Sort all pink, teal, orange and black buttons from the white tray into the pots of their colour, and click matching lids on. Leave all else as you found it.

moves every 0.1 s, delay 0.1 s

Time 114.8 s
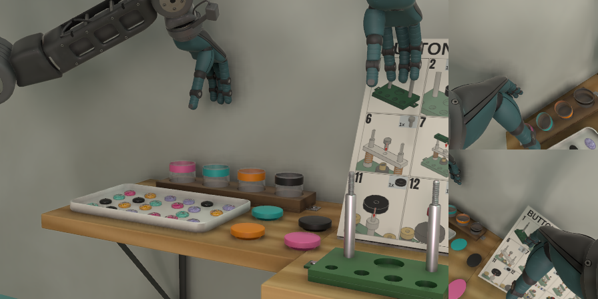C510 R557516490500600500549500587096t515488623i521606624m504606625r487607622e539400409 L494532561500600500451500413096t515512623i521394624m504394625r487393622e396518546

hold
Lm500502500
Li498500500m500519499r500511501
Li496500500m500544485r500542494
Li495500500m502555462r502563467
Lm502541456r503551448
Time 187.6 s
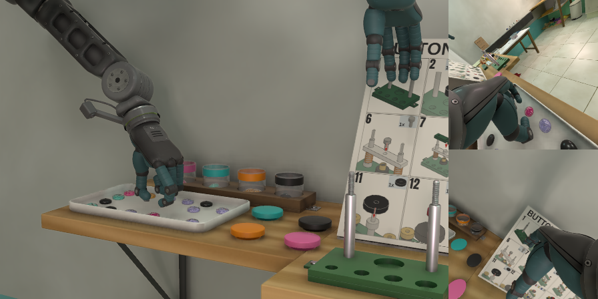C510 R557516490500600500549500587096t515488623i521606624m504606625r487607622e539400409 L471573523501600500437500578020t516478606i517428608m506457574r490460566e397473583

L500511499t501495500i501505500
L500507501
Li501505500
Li500505500
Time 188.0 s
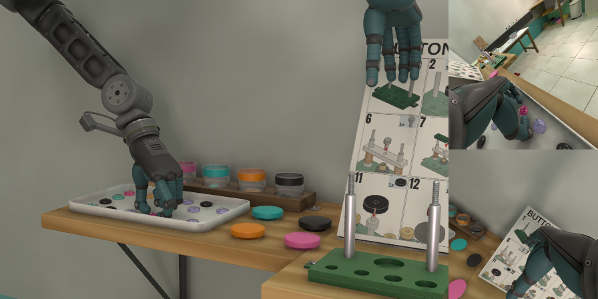C510 R557516490500600500549500587096t515488623i521606624m504606625r487607622e539400409 L471579522500600500438500578015t517474606i518432608m506457574r490460566e398476581

Lt500499500i500505500
Lt500498500i500505500
Lt500497500i501505500m500500501
Li500503500
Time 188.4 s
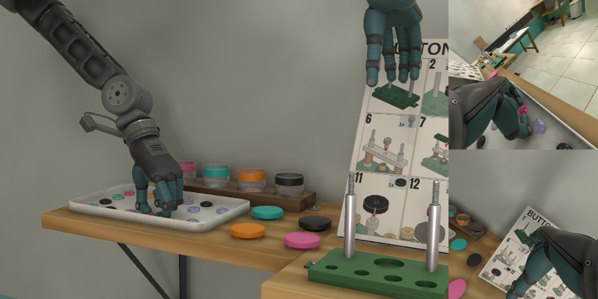C510 R557516490500600500549500587096t515488623i521606624m504606625r487607622e539400409 L471579522500600500437501578010t517472606i518437608m506457574r490460566e398476581

Lt500499499i500502499m499500500
L500497500t500497498i500503498m500500497r500500497
L500492500
L500485500t501497499i501504498m500500497r500500497
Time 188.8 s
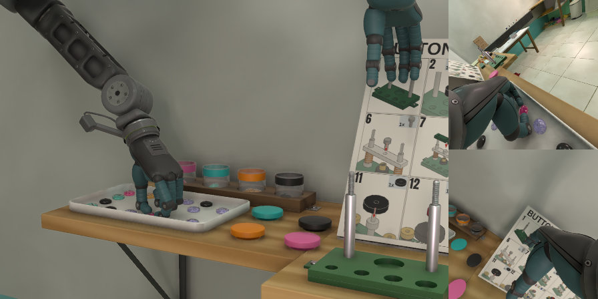C510 R557516490500600500549500587096t515488623i521606624m504606625r487607622e539400409 L471579522500600500437501578009t517471606i518438608m506457574r490460566e398476581

L500480500t500497499m500500497r500500497
L500478500i501505498m500500497e498484505
L500480500m500500497r500500497e499486504
L500488500e499490503
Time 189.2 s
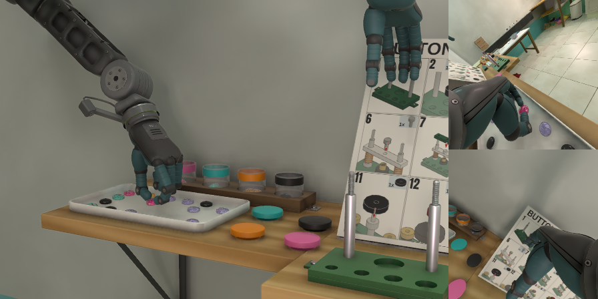C510 R557516490500600500549500587096t515488623i521606624m504606625r487607622e539400409 L471571522501600500437500578007t518469607i518438608m506457569r490460561e397471583

Lm500500497r500499498
hold
hold
L501495506500498500500m500499498r500499499
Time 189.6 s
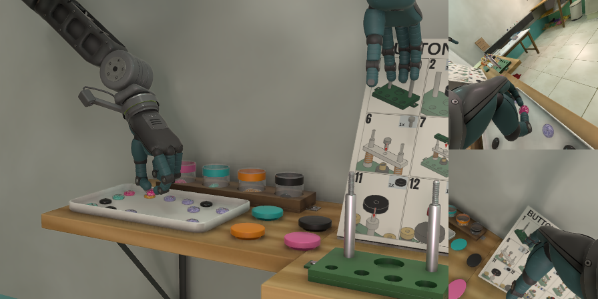C510 R557516490500600500549500587096t515488623i521606624m504606625r487607622e539400409 L471568522501600500437500578007t518469607i518438608m506457566r490459558e396469584

L502489514500495500500
L505487527500490499500
L506490537501485499500
L507493542501482499500
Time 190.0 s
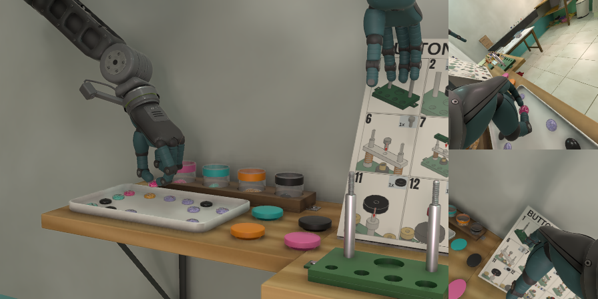C510 R557516490500600500549500587096t515488623i521606624m504606625r487607622e539400409 L472564528501600500432501573007t518469607i518438608m506456564r490458558e393466585

L507495542501481499500e483493504
L507497541501481498500
L508498541502481498500
L508500541502481499500
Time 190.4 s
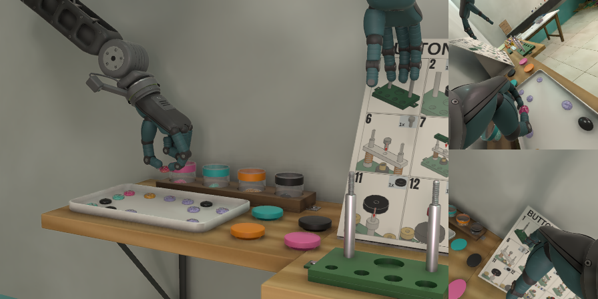C510 R557516490500600500549500587096t515488623i521606624m504606625r487607622e539400409 L475562545503600502415501553007t518469607i518438608m506456564r490458557e385464587

L508501541501482499500
L508502542501482499500
L508503542501483498500
L507504535501488499500
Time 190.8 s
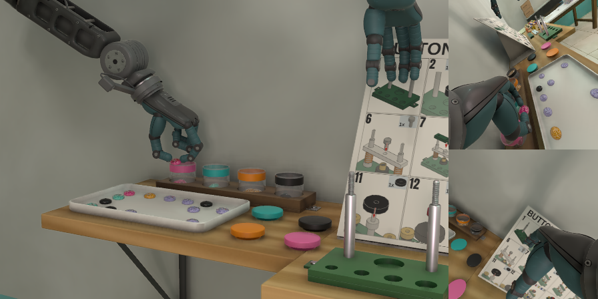C510 R557516490500600500549500587096t515488623i521606624m504606625r487607622e539400409 L478562562503600504404502529007t518469607i518438608m506456564r490458557e379468586

L505504525501493499500t499498499i500504499
L504504512t500499500i500501500
L501503503501499500500t500501500i500499500
Lt500504501i500497500
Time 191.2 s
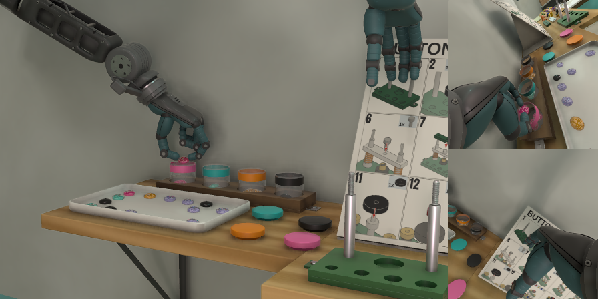C510 R557516490500600500549500587096t515488623i521606624m504606625r487607622e539400409 L481564573504600505401503517007t518469607i518438608m506456564r490458557e378470586

Lt500506500i500494499
Lt499508501i499491500m500501504r500501504
Lt499505500m500501507r500501505
Lt499503499i499496500m500501507r500501506
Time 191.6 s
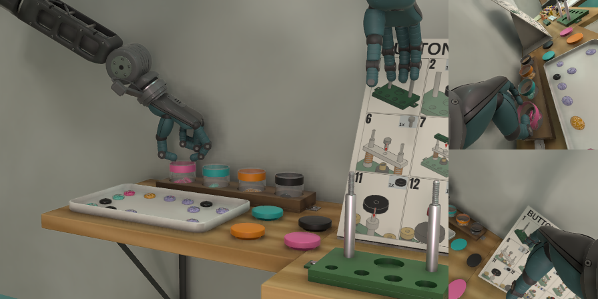C510 R557516490500600500549500587096t515488623i521606624m504606625r487607622e539400409 L481564573504600506401503517016t518475607i518433608m506456565r490459558e379471586

L499500499m500500506r500501505
L494498495499499500500t500500499
L488496488r500500502
L478499478498499501500e479504498
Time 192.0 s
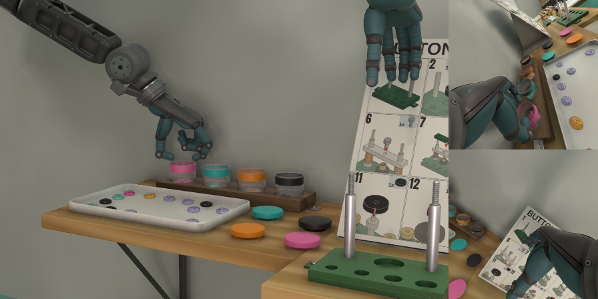C510 R557516490500600500549500587096t515488623i521606624m504606625r487607622e539400409 L480564572504600505401503516021t517478606i517429608m506457573r490460565e377471586

L470504470497499502500m500500501e474508496
L468512468497498502500e473514493
L471519471497498502500
L482522481497499501500
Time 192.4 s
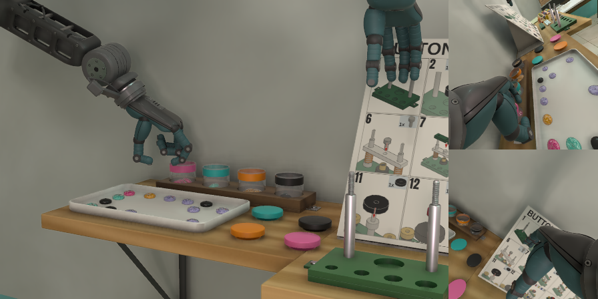C510 R557516490500600500549500587096t515488623i521606624m504606625r487607622e539400409 L469565561502600502401501514020t517478606i517429608m506457574r490460566e367474584

L492521492
L499513499
L500505500
hold
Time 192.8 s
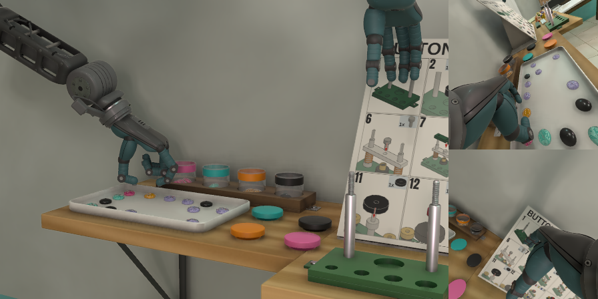C510 R557516490500600500549500587096t515488623i521606624m504606625r487607622e539400409 L464573556501600500401501513020t517478606i517429608m506457574r490460566e364480581

hold
hold
L503507501
L505513501
L504514500
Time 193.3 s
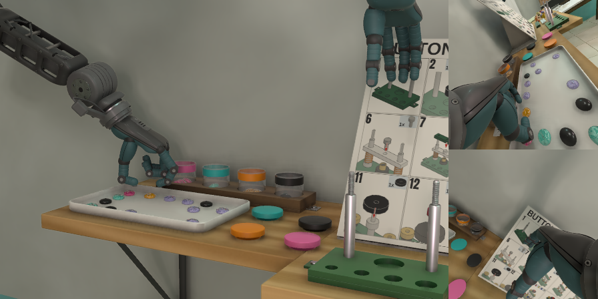C510 R557516490500600500549500587096t515488623i521606624m504606625r487607622e539400409 L465574557501600500401501513020t517478606i517429608m506457574r490460566e365480581

L502510500t500495500i500505500
L500506501
L500503500i500505500
Lt500498500i500505500
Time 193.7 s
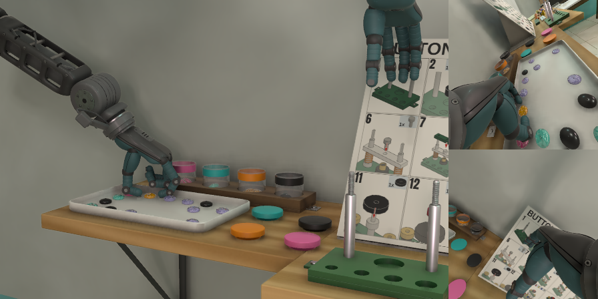C510 R557516490500600500549500587096t515488623i521606624m504606625r487607622e539400409 L466578557501600500401501513015t517475606i517432608m506457574r490460566e367483580

Lt500498500i500505500
Li500505500
Lt501497500i501505500
Lt501496500i501505500
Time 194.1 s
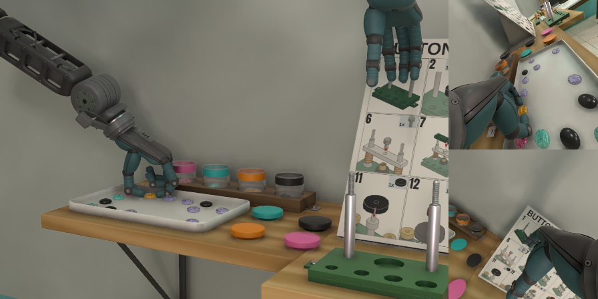C510 R557516490500600500549500587096t515488623i521606624m504606625r487607622e539400409 L466579557501600500401501513011t517472606i518436608m506457574r490460566e367483580

L499500500t500500499i500501499
L499497500t500498498i500503498m500500497r500500498
L499492500r500500497
L500485500t500496499i500504499m500500497
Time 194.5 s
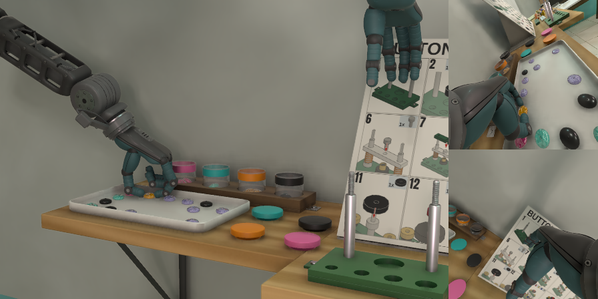C510 R557516490500600500549500587096t515488623i521606624m504606625r487607622e539400409 L466578557501600500401501513008t517471606i518439607m506457574r490460566e367483580

L501479501i501504499m500500497r500500497
L501478500m500500497r500500497
L500480501i501505498m500500497
L500488500m500500497r500499497
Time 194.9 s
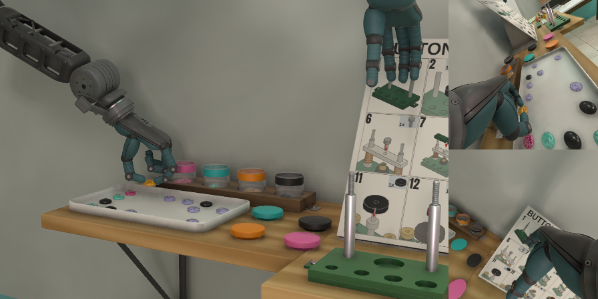C510 R557516490500600500549500587096t515488623i521606624m504606625r487607622e539400409 L466571557501600500401501513007t518470606i518438608m506457569r490460562e365479582

hold
Lm500500497r500499498
hold
L500500500m500499498r500499499
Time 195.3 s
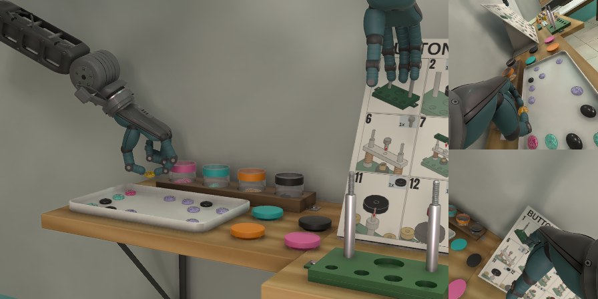C510 R557516490500600500549500587096t515488623i521606624m504606625r487607622e539400409 L466568557501600500401501513007t518469607i518438608m506457567r490459559e364477582

L505495499
L514490498
L528488496501499500500
L540489495e535502502
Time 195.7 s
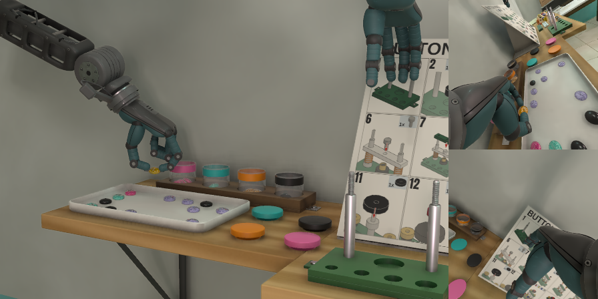C510 R557516490500600500549500587096t515488623i521606624m504606625r487607622e539400409 L469565556501600500401501513007t518469607i518438608m506456564r490458558e366477583

L548492494502500499500e543502501
L552494495503500498500
L552497495
L552498494502500499500
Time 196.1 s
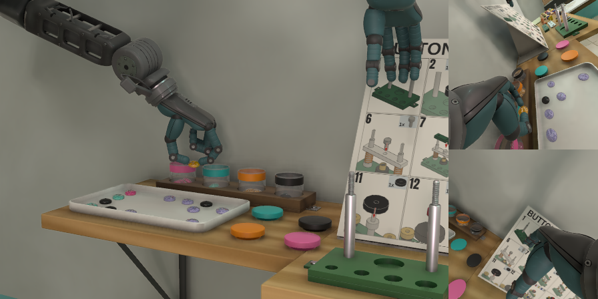C510 R557516490500600500549500587096t515488623i521606624m504606625r487607622e539400409 L489562554502600503401502513007t518469607i518438608m506456564r490458558e383478583

L551500498502500499500
L546503500502500498500
L535504503
L523504504501500499500t500499499i501504498e522499492
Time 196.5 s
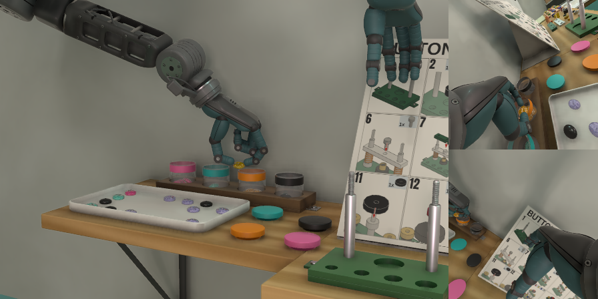C510 R557516490500600500549500587096t515488623i521606624m504606625r487607622e539400409 L509563554504600505401503513007t518469607i518438608m506456564r490458558e401481578

L511503504i500501500
L504502502t500501500i500499500
Lt500504501i500497500
Lt499506501i499494500
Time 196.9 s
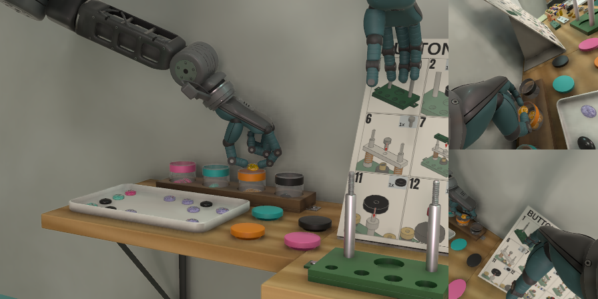C510 R557516490500600500549500587096t515488623i521606624m504606625r487607622e539400409 L514564555504600506401503513008t518470606i518438608m506456564r490458558e407481576

Lt499508500i499491500m500501504r500501504
Lt499505499i499493499m500500506r500501505
Lm500500506r500501505
L498500500m500500506r500501504
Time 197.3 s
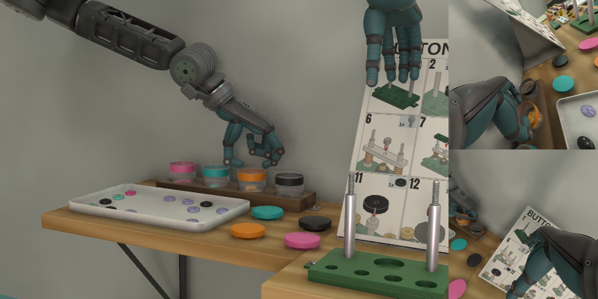C510 R557516490500600500549500587096t515488623i521606624m504606625r487607622e539400409 L514564555504600506401503513019t517477607i517429608m506456568r490459561e407481576

L492499499r500501503
L483497497500499501500
L470497495499498502500m500500501r500500501
L459498495499497503500r500500501
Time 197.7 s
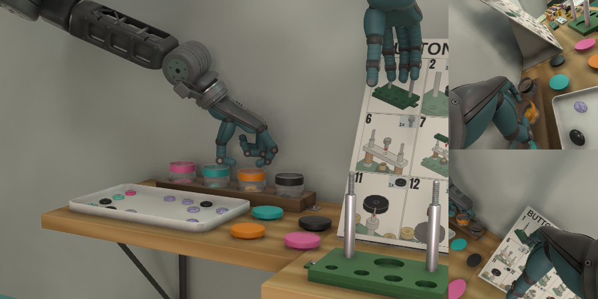C510 R557516490500600500549500587096t515488623i521606624m504606625r487607622e539400409 L509563554503600506401502512020t517478606i517428608m506456574r490460565e404481577

L452500495499496504500
L450501494499495504500
L449502493498495504500e459499506
L448502494498495504500e459497505
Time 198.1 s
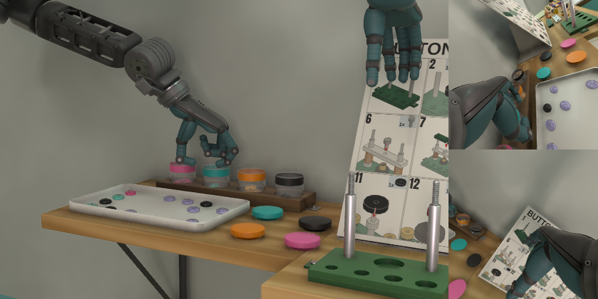C510 R557516490500600500549500587096t515488623i521606624m504606625r487607622e539400409 L489563551498600504400498506020t517478606i517428608m506456574r490460566e388482581

L448503495498495504500e459497502
L448505494498495505500
L448506494499495505500
L450507495499495504500
